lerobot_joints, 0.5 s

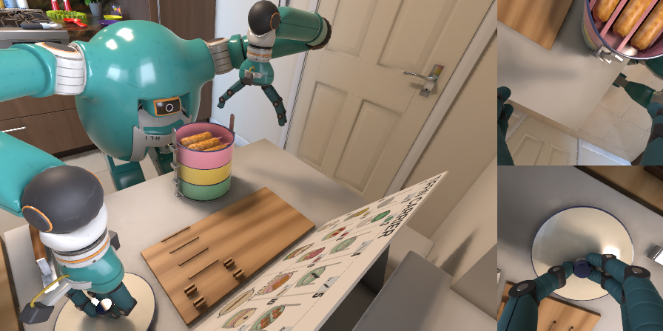R joints 117 75 -91 83 -78 80 2, 589 -322 834, 0 0 -100, -87 -50 0, 13, tips 0 -15 145, 12 16 146, -12 15 146. L joints 131 74 -69 126 -63 95 -67, 379 143 985, 1 -1 -100, -87 -49 0, 126, tips 0 91 135, 12 -90 136, -12 -91 136. Torso joints 357. Camera 862 -325 1283, -58 58 -57, 64 76 12
{"right_j1.pos": 116.9, "right_j2.pos": 75.0, "right_j3.pos": -90.9, "right_j4.pos": 83.2, "right_j5.pos": -77.8, "right_j6.pos": 80.1, "right_j7.pos": 2.3, "right_grip.pos": 11, "right_thumb_x.pos": 0.0, "right_thumb_y.pos": -15.2, "right_thumb_z.pos": 144.7, "right_index_x.pos": 11.5, "right_index_y.pos": 15.6, "right_index_z.pos": 145.9, "right_middle_x.pos": -11.5, "right_middle_y.pos": 15.1, "right_middle_z.pos": 145.6, "left_j1.pos": 131.4, "left_j2.pos": 74.1, "left_j3.pos": -69.5, "left_j4.pos": 125.8, "left_j5.pos": -62.6, "left_j6.pos": 95.0, "left_j7.pos": -66.7, "left_grip.pos": 100, "left_thumb_x.pos": 0.0, "left_thumb_y.pos": 91.4, "left_thumb_z.pos": 134.5, "left_index_x.pos": 11.5, "left_index_y.pos": -90.1, "left_index_z.pos": 136.2, "left_middle_x.pos": -11.5, "left_middle_y.pos": -91.0, "left_middle_z.pos": 136.2, "t1.pos": 357.4}

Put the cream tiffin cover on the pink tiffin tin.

{"right_j1.pos": 123.1, "right_j2.pos": 76.3, "right_j3.pos": -87.9, "right_j4.pos": 87.1, "right_j5.pos": -75.7, "right_j6.pos": 87.8, "right_j7.pos": 6.8, "right_grip.pos": 0, "right_thumb_x.pos": 0.0, "right_thumb_y.pos": -0.7, "right_thumb_z.pos": 138.7, "right_index_x.pos": 11.5, "right_index_y.pos": 4.7, "right_index_z.pos": 142.0, "right_middle_x.pos": -11.5, "right_middle_y.pos": 5.0, "right_middle_z.pos": 142.0, "left_j1.pos": 131.4, "left_j2.pos": 74.1, "left_j3.pos": -69.4, "left_j4.pos": 125.9, "left_j5.pos": -62.6, "left_j6.pos": 95.0, "left_j7.pos": -66.7, "left_grip.pos": 100, "left_thumb_x.pos": 0.0, "left_thumb_y.pos": 91.5, "left_thumb_z.pos": 134.5, "left_index_x.pos": 11.5, "left_index_y.pos": -90.7, "left_index_z.pos": 135.7, "left_middle_x.pos": -11.5, "left_middle_y.pos": -90.5, "left_middle_z.pos": 135.7, "t1.pos": 357.5}
